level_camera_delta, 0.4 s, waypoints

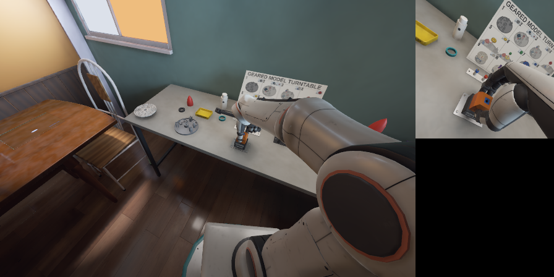R 180 559 540, 0 100 0, 49 0 87, 37, tips 22 38 176, 34 95 177, 9 96 178, -14 59 82, -31 58 75. Camera 635, 0 73 68, 100 0 0

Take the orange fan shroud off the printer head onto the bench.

R500489500500500500485t503534489i498484495m499482493r499502497l500501498
